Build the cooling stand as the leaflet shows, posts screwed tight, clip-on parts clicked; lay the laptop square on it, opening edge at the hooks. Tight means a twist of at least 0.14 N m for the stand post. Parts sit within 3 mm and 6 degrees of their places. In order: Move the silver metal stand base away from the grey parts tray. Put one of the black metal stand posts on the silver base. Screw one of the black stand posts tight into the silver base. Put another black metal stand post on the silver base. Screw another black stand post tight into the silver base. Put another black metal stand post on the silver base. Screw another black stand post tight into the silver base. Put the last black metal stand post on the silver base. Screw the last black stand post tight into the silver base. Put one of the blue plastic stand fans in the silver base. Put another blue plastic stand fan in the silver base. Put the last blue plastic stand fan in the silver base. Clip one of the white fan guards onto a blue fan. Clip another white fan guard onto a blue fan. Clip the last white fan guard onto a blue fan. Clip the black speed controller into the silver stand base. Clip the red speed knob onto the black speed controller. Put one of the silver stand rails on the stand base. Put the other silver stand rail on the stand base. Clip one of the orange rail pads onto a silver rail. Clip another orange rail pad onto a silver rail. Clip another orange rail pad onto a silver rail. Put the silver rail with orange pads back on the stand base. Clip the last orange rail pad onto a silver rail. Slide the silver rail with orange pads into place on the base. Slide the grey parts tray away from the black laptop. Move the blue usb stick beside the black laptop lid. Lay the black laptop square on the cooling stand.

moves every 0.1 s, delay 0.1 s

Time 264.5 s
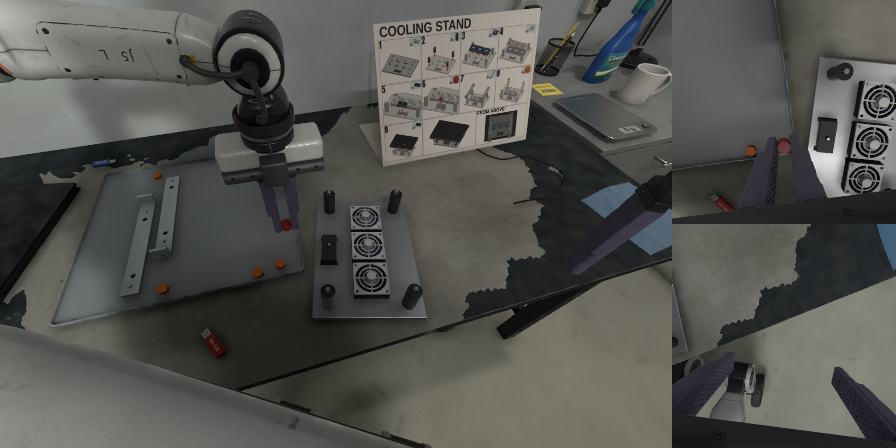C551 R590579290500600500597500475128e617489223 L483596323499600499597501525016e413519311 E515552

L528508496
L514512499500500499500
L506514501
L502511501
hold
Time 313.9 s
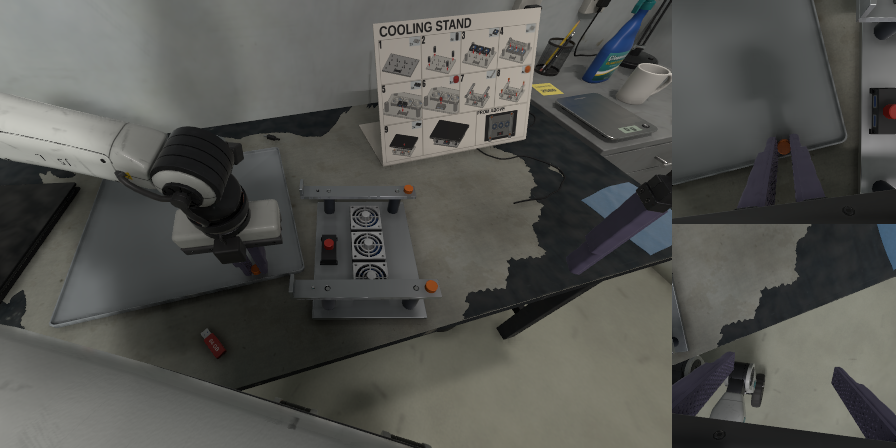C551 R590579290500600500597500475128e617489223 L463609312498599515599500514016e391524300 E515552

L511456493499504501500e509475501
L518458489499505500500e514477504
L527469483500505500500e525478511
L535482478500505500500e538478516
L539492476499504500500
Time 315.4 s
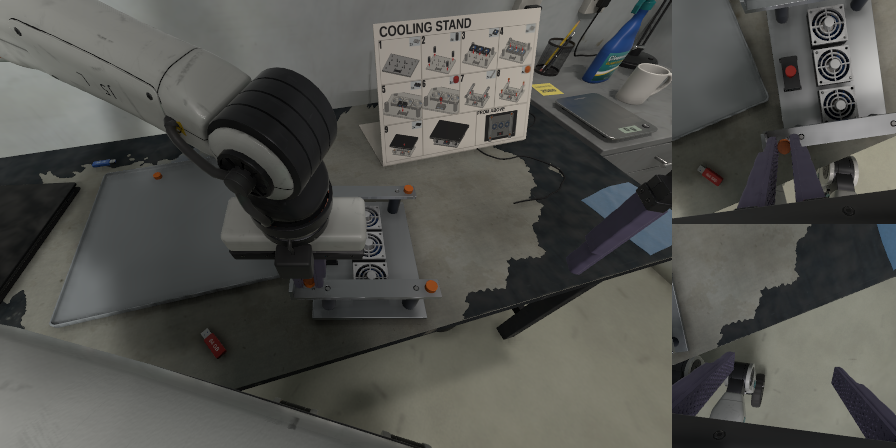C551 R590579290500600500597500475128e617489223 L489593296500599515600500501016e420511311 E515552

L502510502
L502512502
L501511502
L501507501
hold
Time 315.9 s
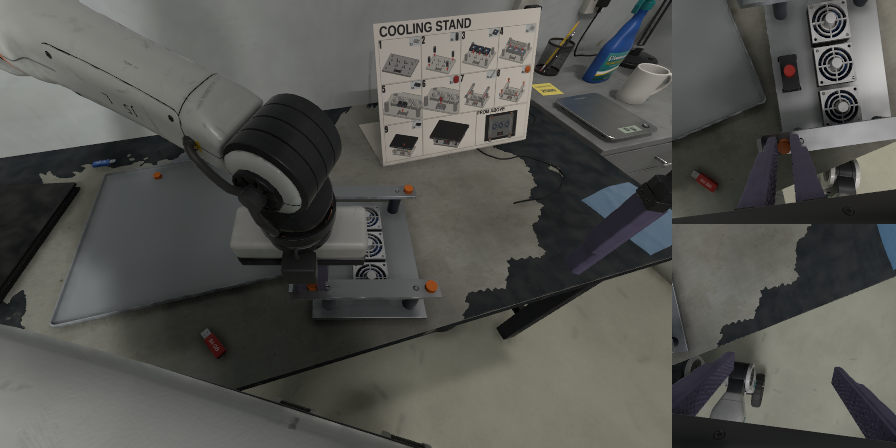C551 R590579290500600500597500475128e617489223 L489599297499599515600500501016e421514312 E515552

hold
hold
L500501501
L500503500
L500504500
L500503500
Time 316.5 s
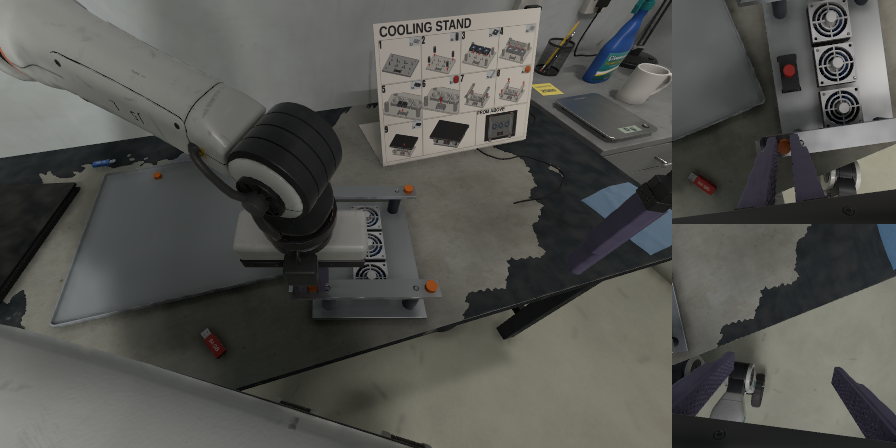C551 R590579290500600500597500475128e617489223 L490599297500599515600500501016e422514313 E515552

L500502500
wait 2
L500504500
L500507500
L500510500e502501501
L500512500e500503502
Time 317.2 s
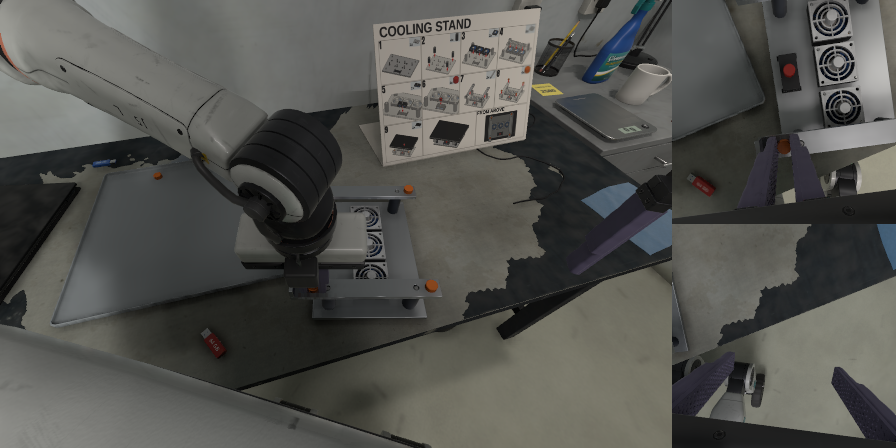C551 R590579290500600500597500475128e617489224 L490600298500599515600500501016e422514313 E515552

L500512500
hold
L500507500
L500502500
L500501500
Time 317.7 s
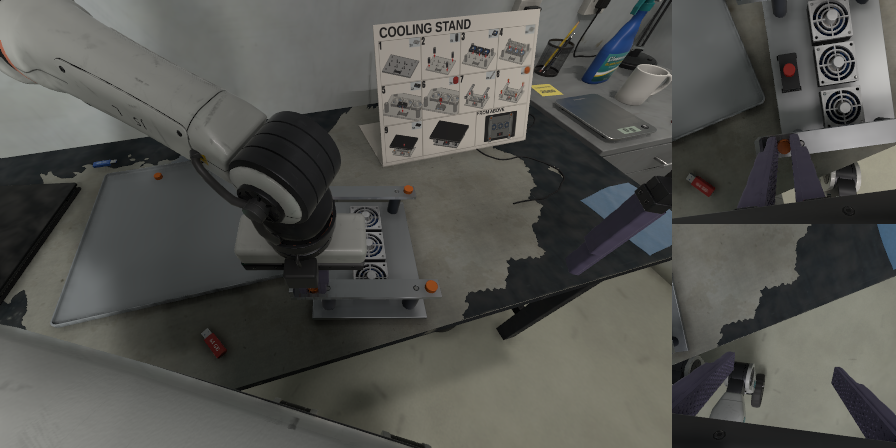C551 R590579290500600500597500475128e617489223 L490600297500599515600500501016e422514313 E515552

hold
hold
hold
L500501500500500500516
hold
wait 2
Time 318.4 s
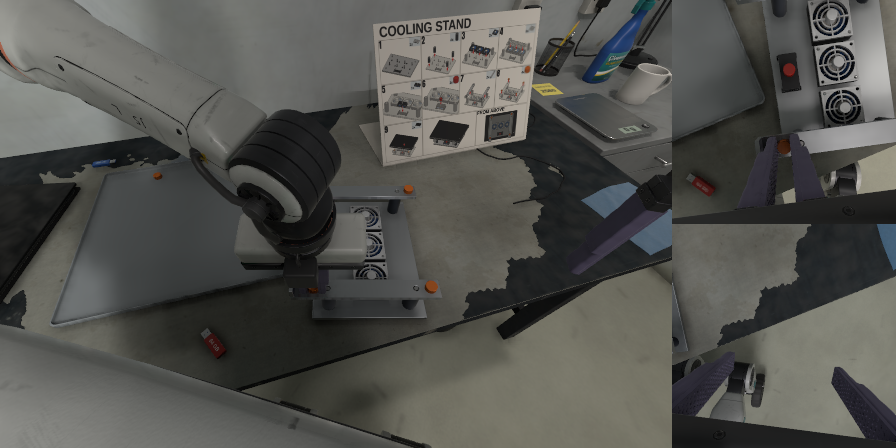C551 R590579290500600500597500475128e617489223 L489600297500599515600500501024e422514313 E515552

hold
hold
L500499500
L499487501
L496475504499499500500
L481476515499497500500
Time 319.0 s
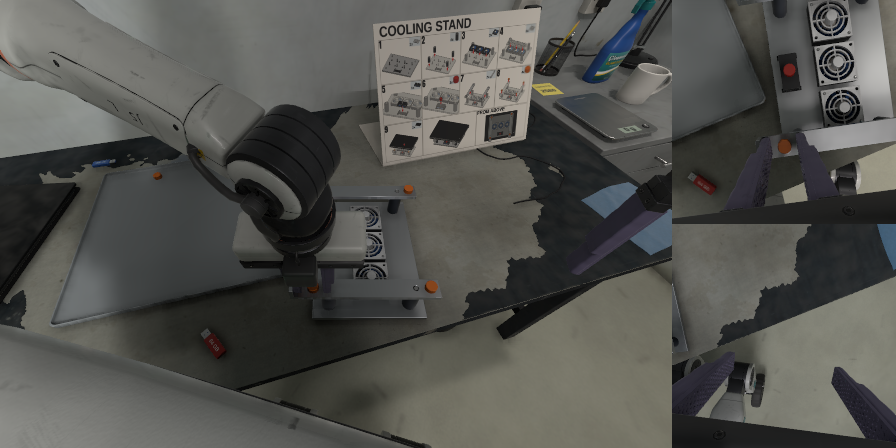C551 R590579290500600500597500475128e617489223 L490596298500599515600500501031e419512311 E515552

L464484527499495501500
L456493533499494501500e450506480
L455498535499493501500e453509478
L455499535499492501500e459512477
L454499536499491501500e465512477
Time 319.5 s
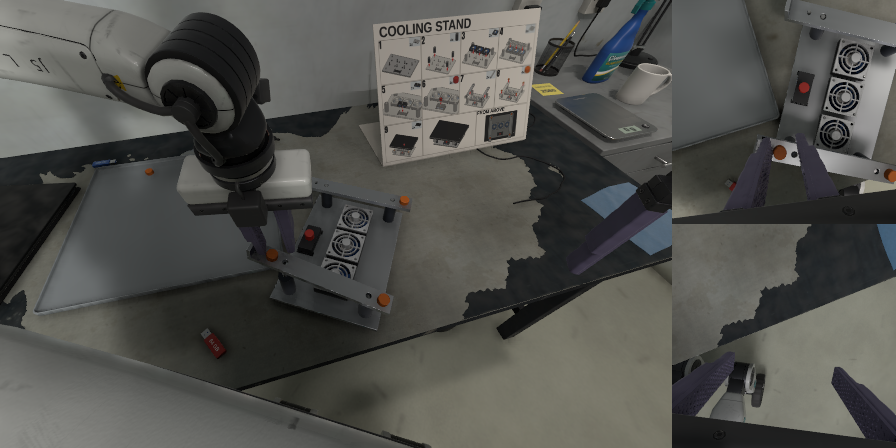C551 R590579290500600500597500475128e617489223 L471591312500599511599499511032e394516300 E515552

L454498537500491501500
L455498538500490501500
L457499536499490500500
L457500534498490500500
L457500534498490500500
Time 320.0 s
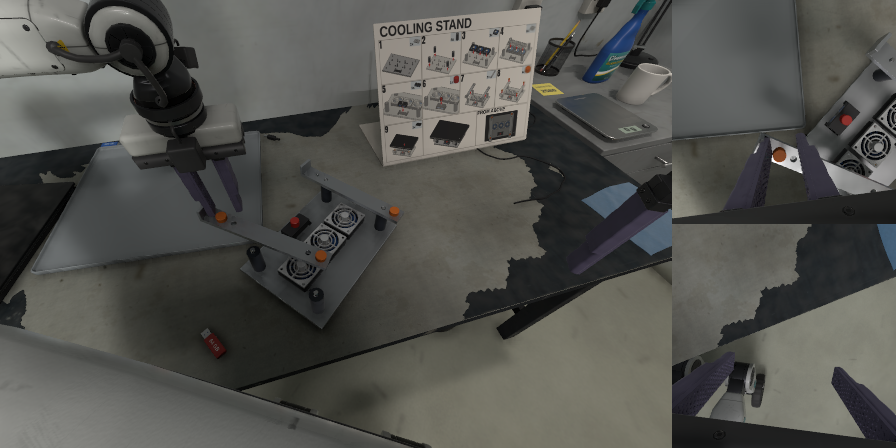C551 R590579290500600500597500475128e617489223 L447590332498600508596500527032e381522290 E515552

L458500534499490500500e493502492
L458500534499491500500
L458500534499491500500
L457501534499491500500
L458500534499491500500
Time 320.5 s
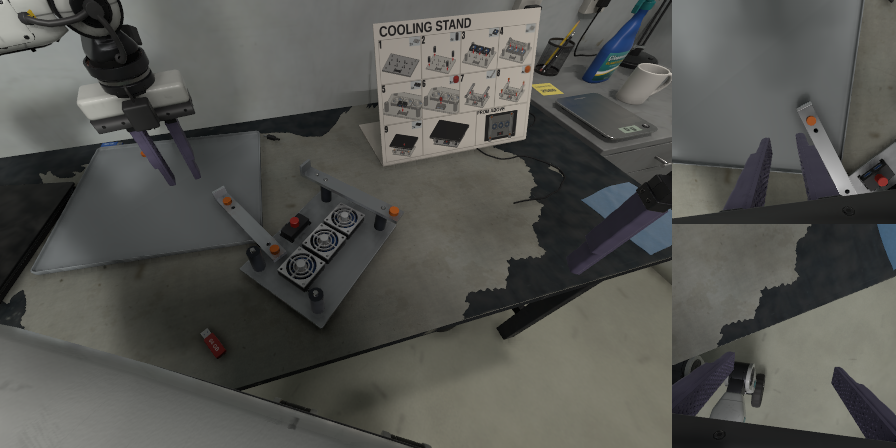C551 R590579290500600500597500475128e617489223 L423590350499600503590500544032e379524288 E515552

L458500534499491500500
L458500535500492500500
L459501535500493500500
L460505533500494500500e519500520
L466519528500494501500e521504521
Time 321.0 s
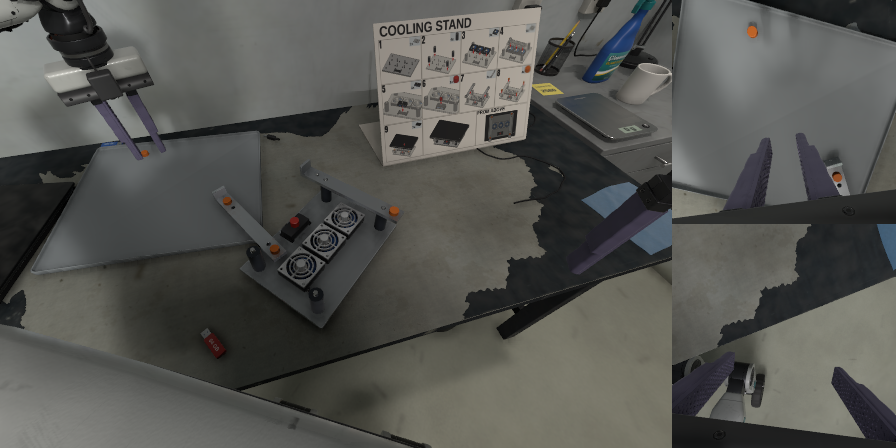C551 R590579290500600500597500475128e617489223 L400591369500600500582500557032e386525296 E515552

L475532521500495501500
L487533512
L496525505501499500500
L500513502
L500504501
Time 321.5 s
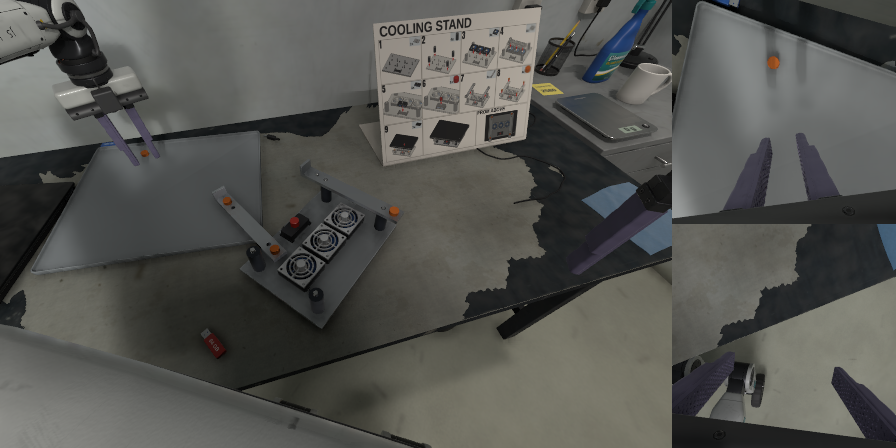C551 R590579290500600500597500475128e617489223 L391605376501600500578500562032e392530302 E515552

hold
hold
B500500495
B500500482
L501500501 B500500465
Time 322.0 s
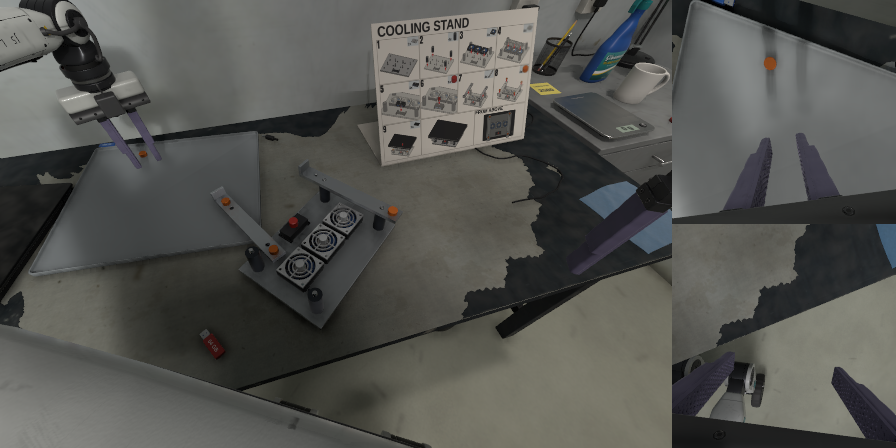C551 R590579290500600500597500475128e617489223 L391605376500600500578500562032e392530302 E515552

R501500499 L502500501 B500500450
B500500442
R501500499 L501500500 B500500441
B500500447
B500500460
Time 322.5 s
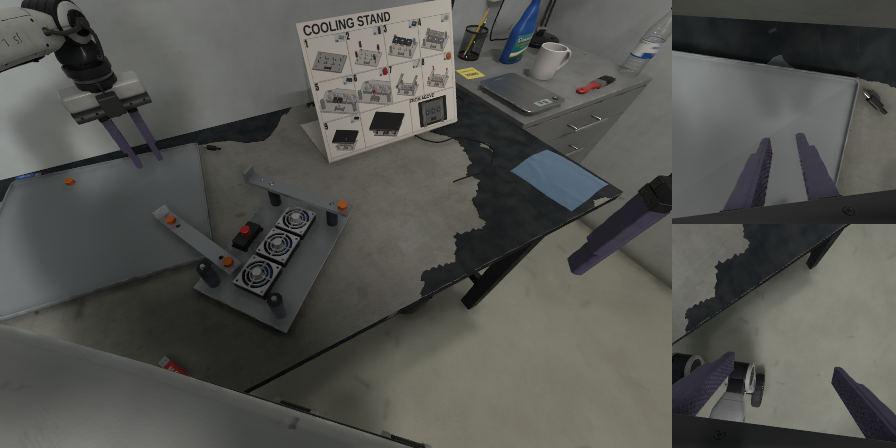C551 R590579289500600500597500475128e617489223 L391605377500600500578500562032e392530302 E515552

R499500501 B500500477
L498500499
R499500501 L498500499
hold
hold
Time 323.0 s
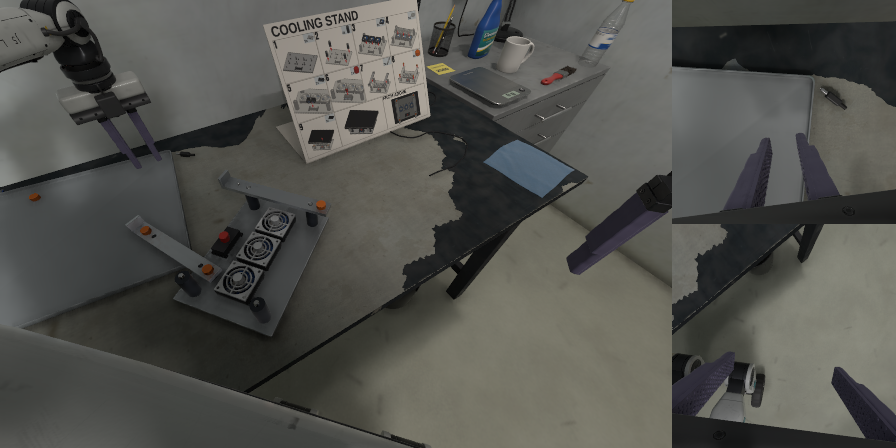C551 R590579290500600500597500475128e617489223 L391605376500600500578500562032e392530302 E515552

hold
E507500
E529497
E559493
E581490
E583490
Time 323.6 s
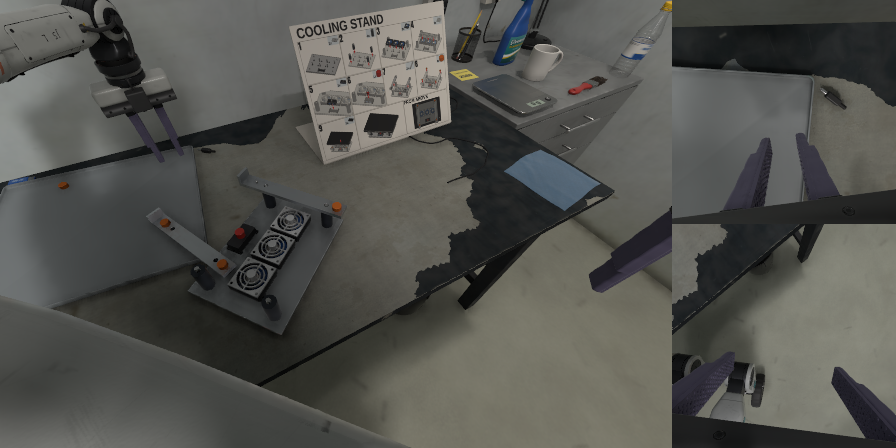C550 R598579275500600500592500461128e615490205 L414605391500600500587500549032e404531317 E523551

E562493
hold
hold
hold
hold
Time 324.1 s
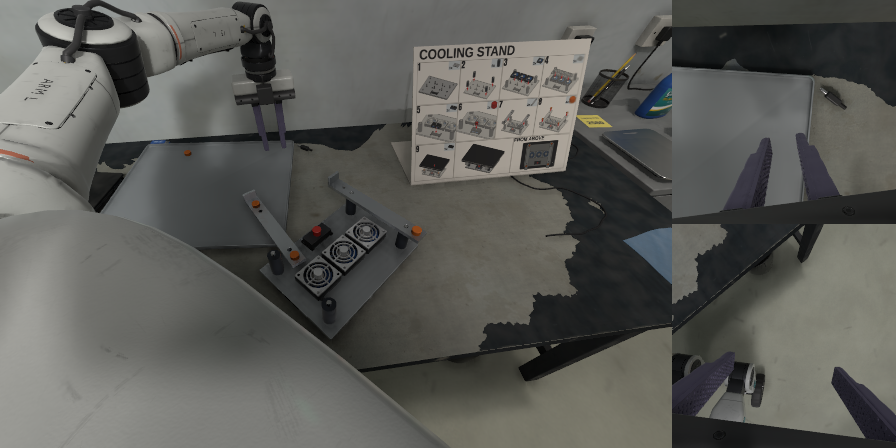C549 R606580247500600500579500438128e604490175 L459606407500600500597500525032e430531338 E538549

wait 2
L498499500
L492493501501499500500
L483487503502498501500
L468490505503497501500
L454497507504495501500
